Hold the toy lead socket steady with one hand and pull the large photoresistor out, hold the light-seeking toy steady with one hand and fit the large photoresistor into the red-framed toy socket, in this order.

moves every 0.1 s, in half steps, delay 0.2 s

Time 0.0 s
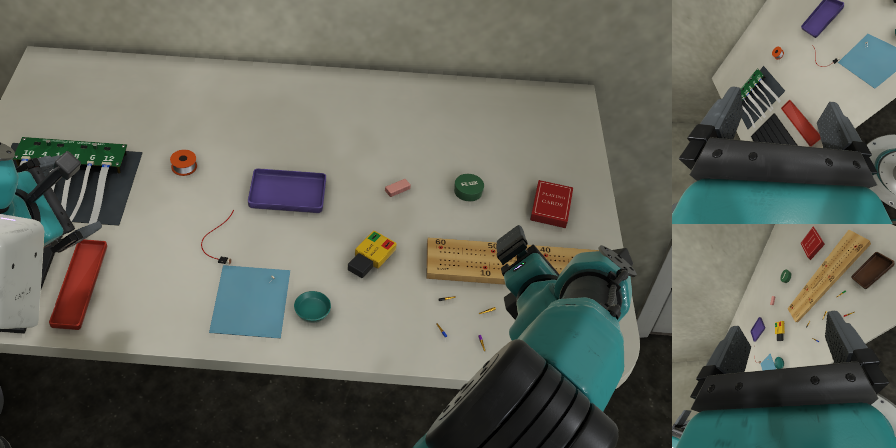C548 R577734448510545588567562460094 L419731474536552577551558437094

hold
R493502504502498499500 L505504504499502498500
R482504509505494497492 L513508509496508498491
R461508518508486495500 L526518514492516498500
R442510528513478491495 L538526523491524497493
R432512534518474491500 L547532529487528494500
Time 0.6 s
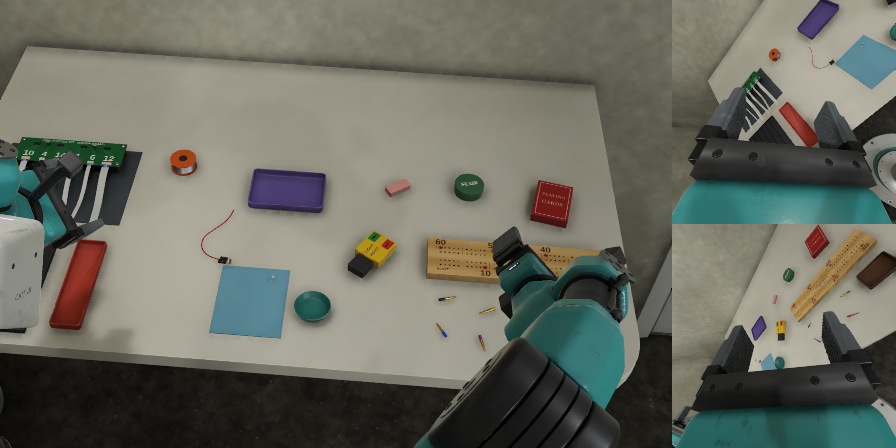C548 R573735450507542590571562466086 L422733476542554573548556432085

R426514536520472490494 L550536530484530494493
R421516536520470490500 L548540531484532494500
R421518536520470490494 L547540529485530495494
R419520537520470487500 L547542529483530496500
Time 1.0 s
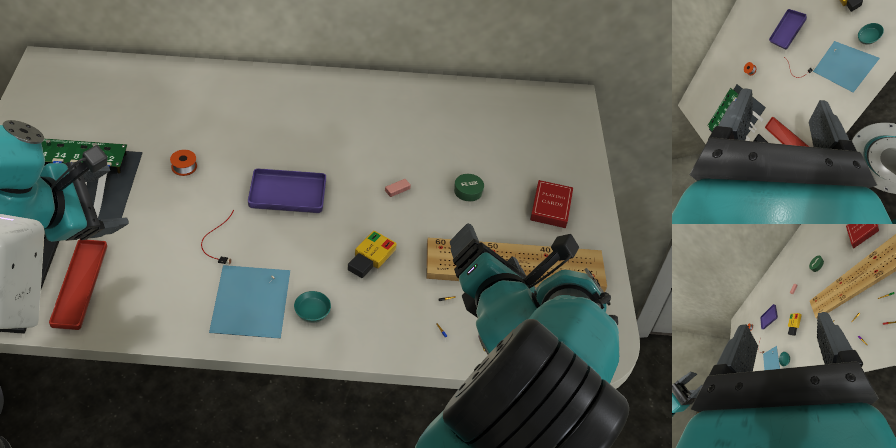C548 R560738457493532595579559486075 L431740481556559559535547419071

R420520535520470487494 L545544526482530495494
R420522535520470490500 L543548527482528495500
R422524534520470490494 L542552525482528495494
R420528535520470490500 L542558525482530495500
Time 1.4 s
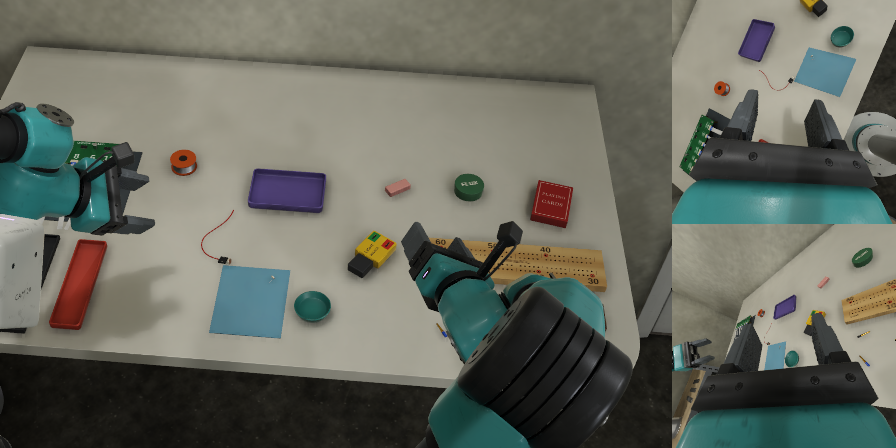C548 R540742466473518594585551515063 L442751488570562534515534407059

R420530535520470490494 L543560527481530496493
R422532534519470488500 L545564526481530496500
R423532532519470488495 L542566525481528496494
R422534534520470490500 L541570526481528496500
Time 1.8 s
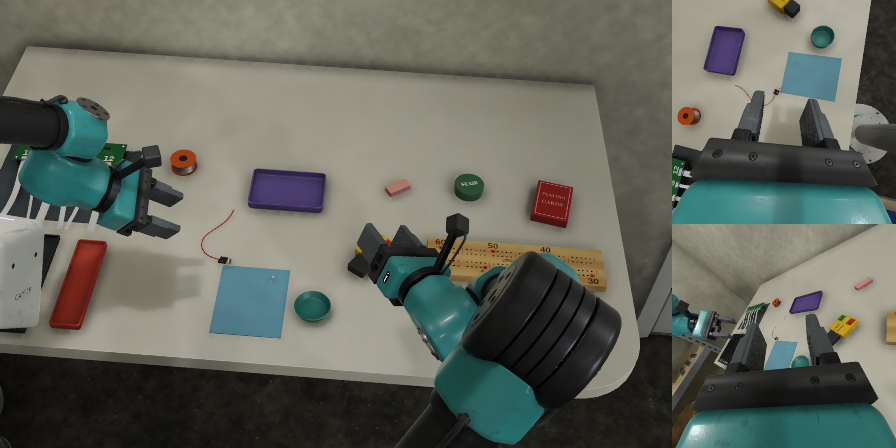C548 R526748473456509589583541537051 L450762492577563512497521402046

R421538532520470490494 L543572527482530497494
R421540532519470488500 L541574526483528496500
R423542532519472488494 L539572525483526496500
R424542530520472490500 L531558518486522497500
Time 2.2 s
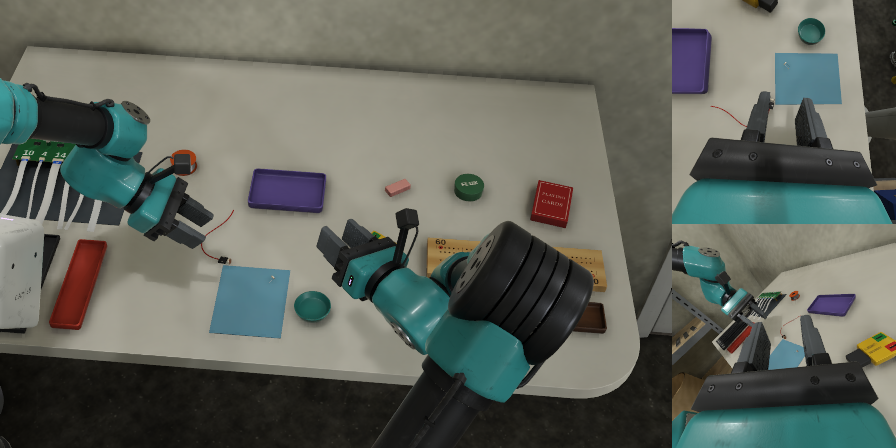C548 R506757481435502576574525562040 L460780499578560483474506404034

R424544530520472490494 L523540514492516498500
R424544530519472488500 L513524509496508498500
R427544530517472489500 L505510504499502498497
R441536523513478491500 L500500500500500500497
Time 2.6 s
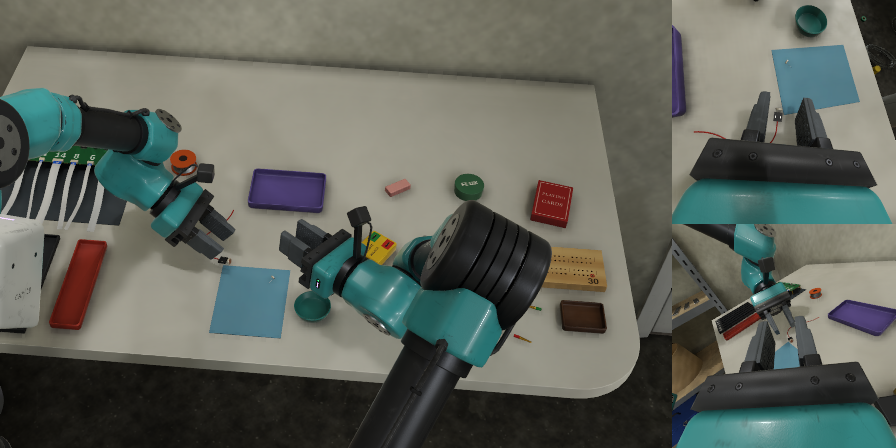C548 R492765487422498563563511577027 L465789502576558469462500407034

R459526517510484494500
R478512510505492497500
R491506504502496499500
R500500500
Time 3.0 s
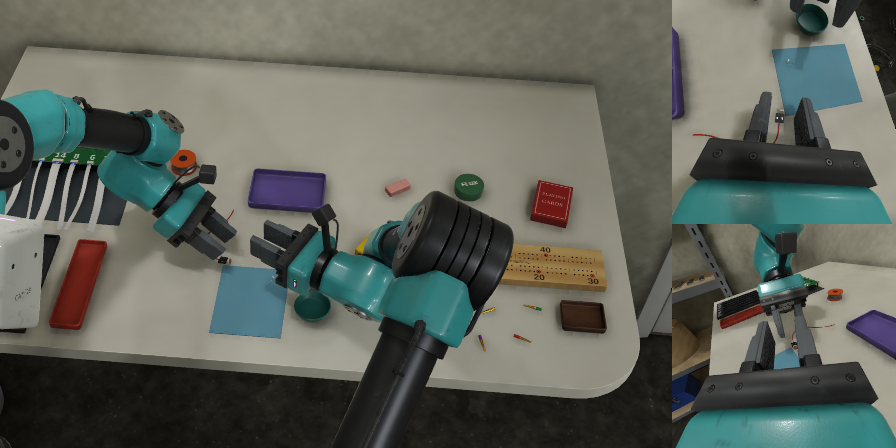C548 R480772492414498550550500587027 L465789502576557468462500408031

hold
hold
L500502500
L500504500
L500508500
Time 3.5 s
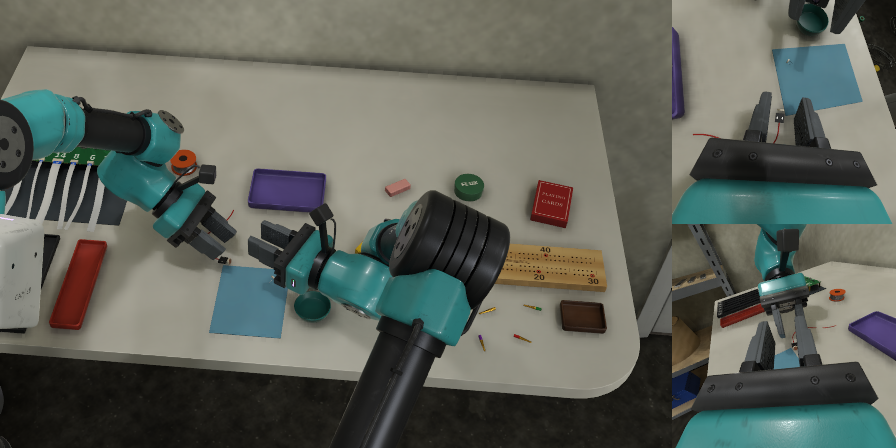C548 R480772492413498550550500587027 L465789502576557469462500408031

L502510499500500500497
L503512501
L502512499500498500500
L502512499
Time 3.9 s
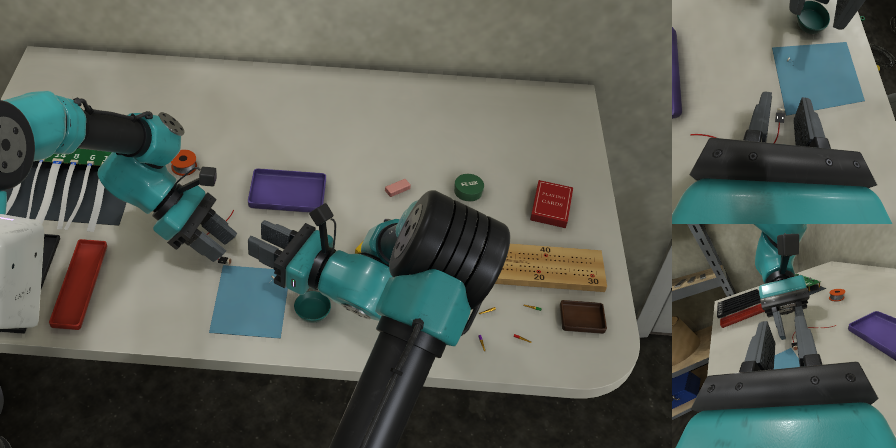C548 R480772492413498550550500587027 L465791501576557469462500408028

L502510499500500500496
L503510501500500500500
L502510499
L502510499
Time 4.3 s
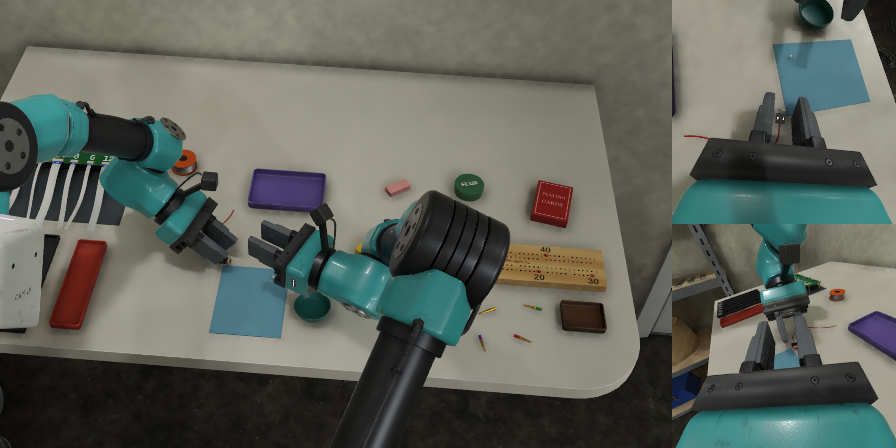C548 R480772492413498550550500587027 L466793501576557469462500407024

L500508500
L500508500
L500506500
L500506500
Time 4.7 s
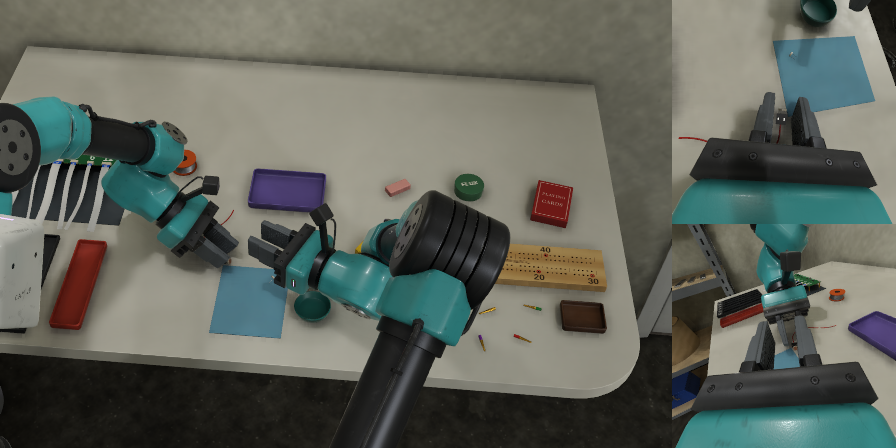C548 R480772492413498550550500587027 L466795501576557469463500407024

L500506500
L500506500
L500500500
hold
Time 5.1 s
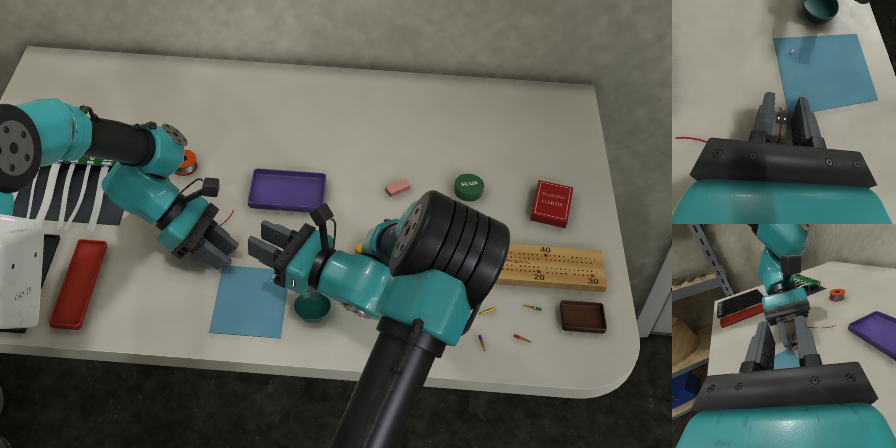C548 R480772492413498550550500587027 L466796501576557469463500407024

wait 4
L500500500500500500476
hold
hold
hold
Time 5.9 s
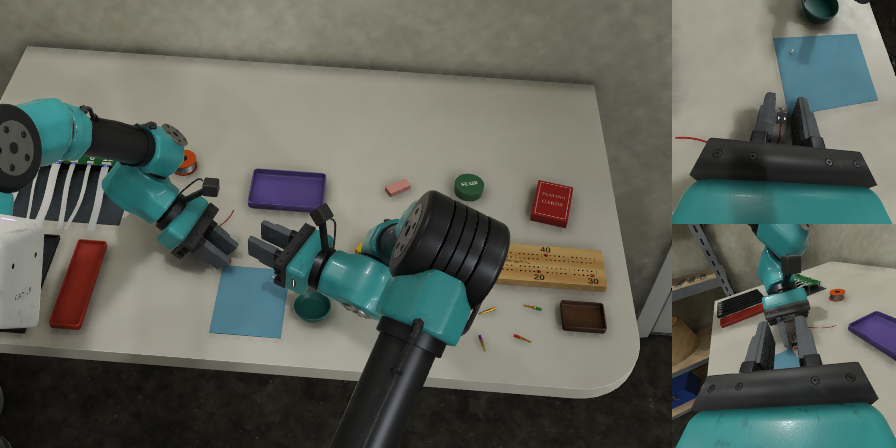C548 R480772492413498550550500587027 L466796501576557469463500407013

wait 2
L500498500
L500492500
L498484501497500495500
L497476502494502487500
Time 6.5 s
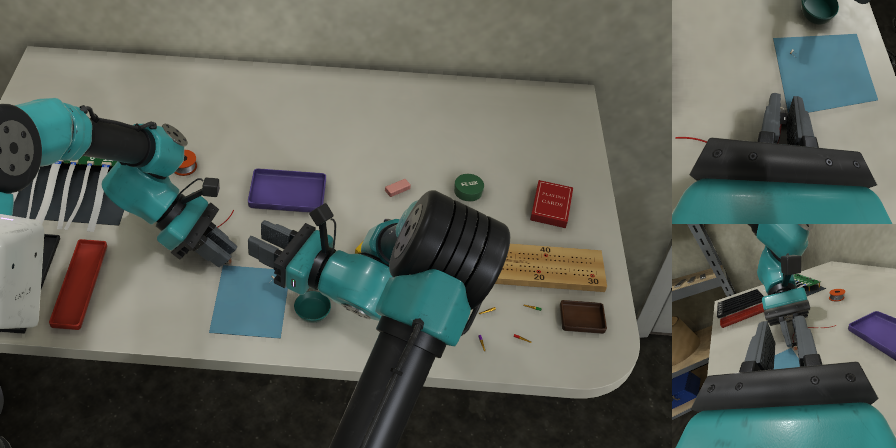C548 R480772492413498550550500587027 L466796501576557469463500407012

R497502502 L494474502492504479500
R492504505 L492472503488506474500
R480508510 L491472504485508469500
R470512517 L491474504485508469500
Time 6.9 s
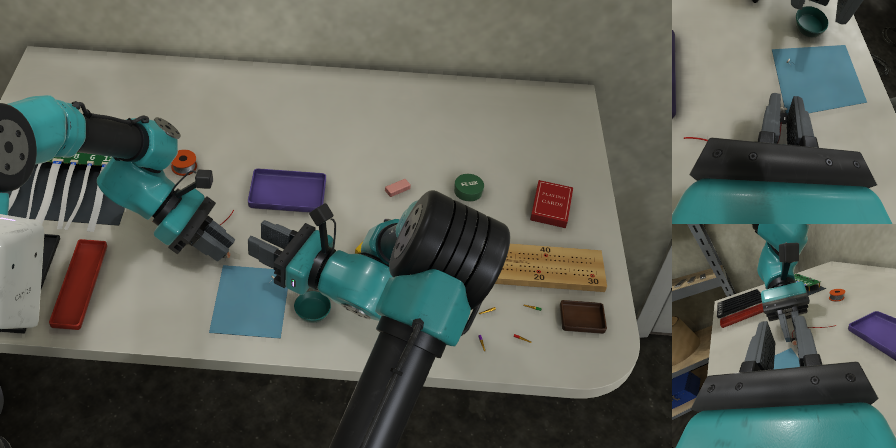C548 R480772492413498550550500587027 L465791502581547465461499408012

R462516522 L491474504485508469500
R460516523 L492474505485508469500
R462514519 L492476505485508469500
R475510513 L492476503485508469500
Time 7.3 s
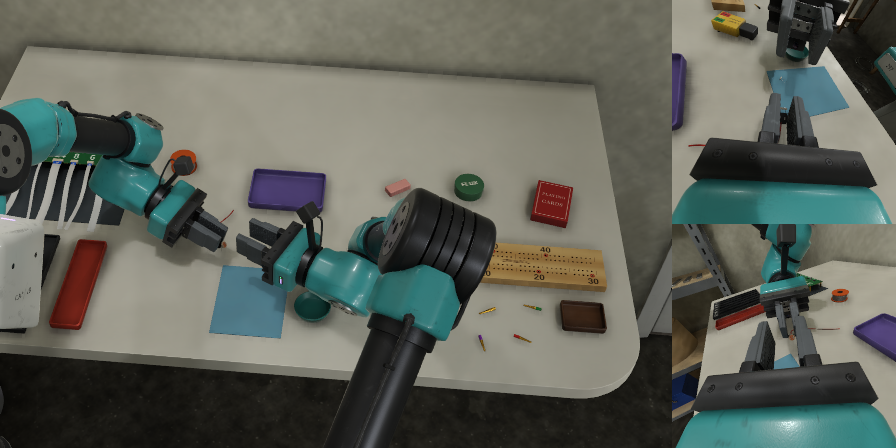C548 R473775496413498550550500587027 L463785502587524456455499410012

R487506509 L492480503488506474500
R495502503 L495486503491504482500
L497492502494504490500
L498496501497502495500
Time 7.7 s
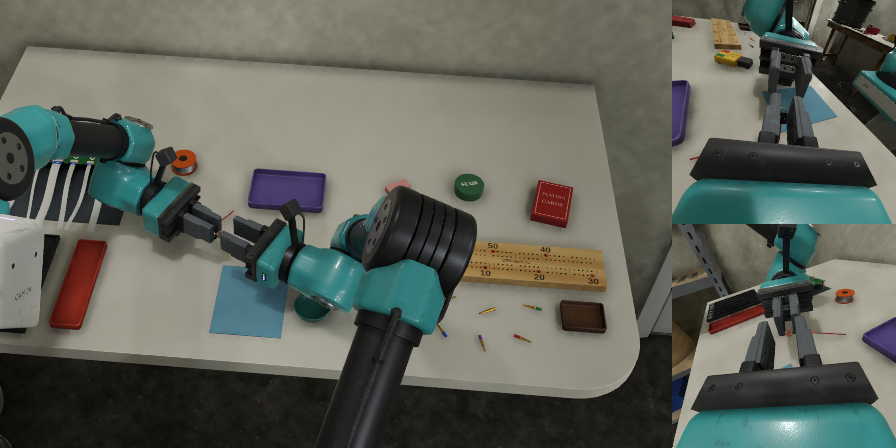C548 R468777499413498550550500587027 L461780503587503451451500413012

hold
hold
hold
R497498502500500500496
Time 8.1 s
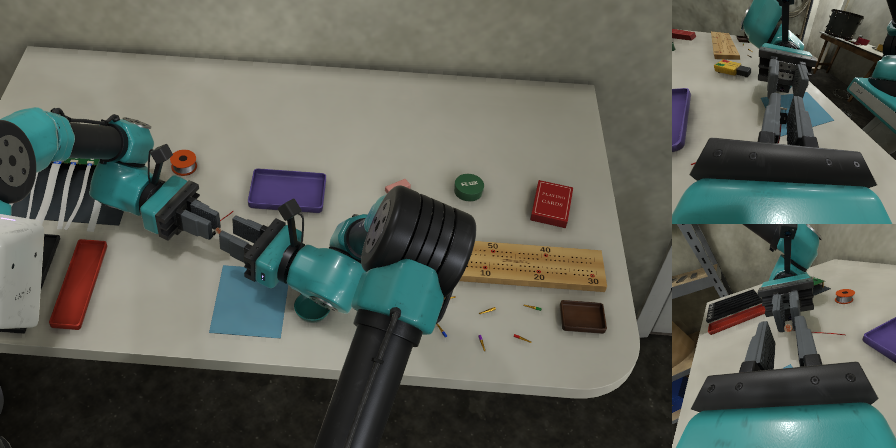C548 R468777499413498550550500587027 L461779504587498450450500413012

R493498507501500502492
R486496511
R483496514503502501500
R483498511
R488500508501500502497
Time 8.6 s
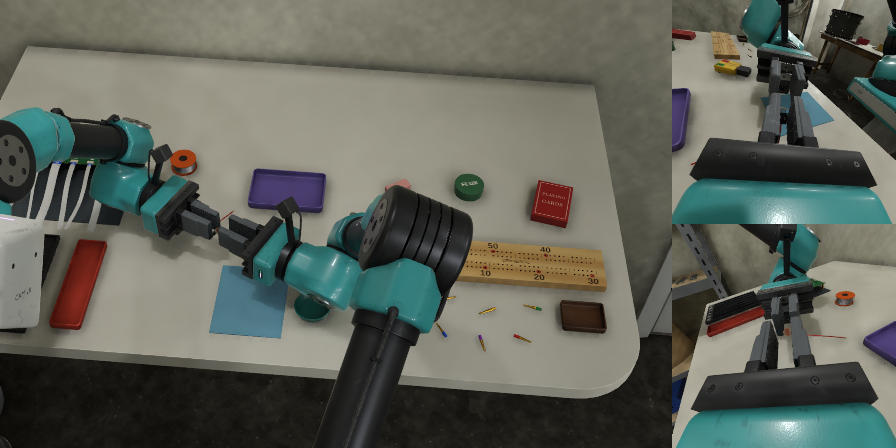C548 R466776501413497550550500587019 L461779503587498450450500413012

R492500505
R495500503
hold
hold
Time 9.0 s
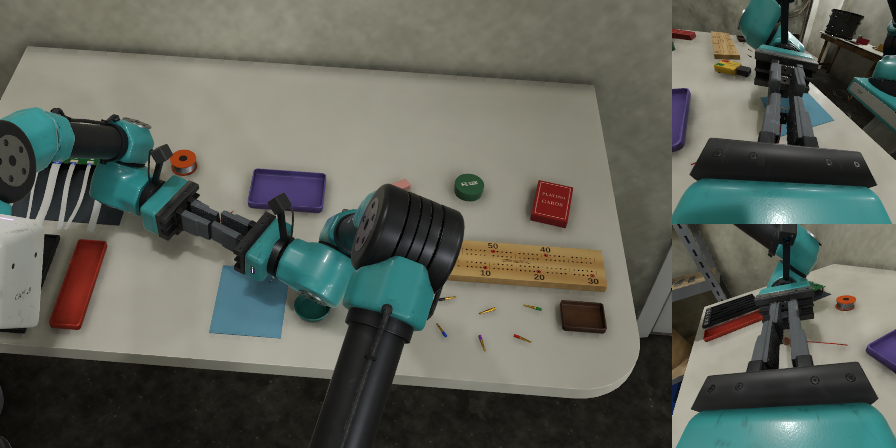C548 R464776502414496550550499587016 L461779503587498450450500413012

R500500500500500500483
hold
hold
hold
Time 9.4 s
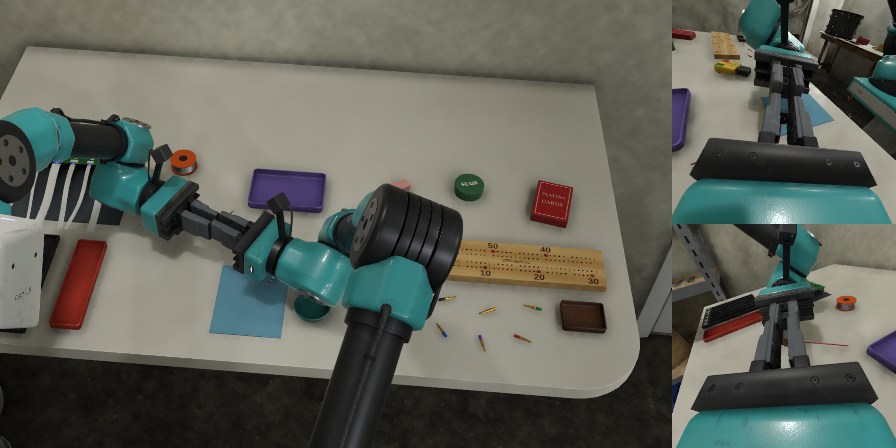C548 R464776503414496550550499587010 L461779503587498450450500413012

hold
R502498499
R503494498
R507490496
R510486494 L500502500
R512486492
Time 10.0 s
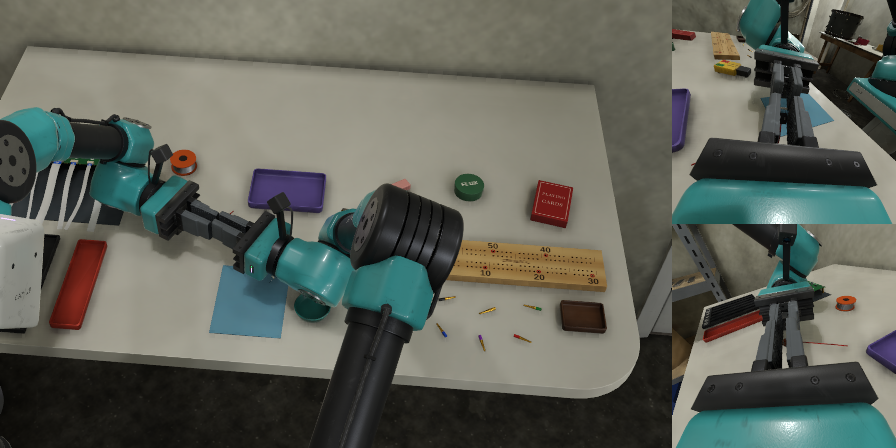C548 R464776502414496550550499587009 L461779503587497450450500413012

R508488495500500500500
R505494497
R502498499
hold
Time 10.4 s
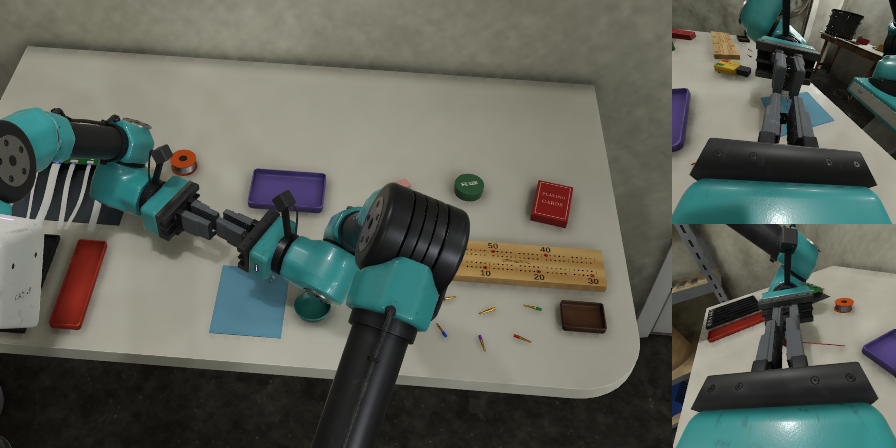C548 R466773501414496550550499586009 L461779503587498450450500413012

hold
R511494498499500498500 L502504499503498505500
R525490494498500497500 L503510498505496511500
R548486493495502492500 L505516497510496520500
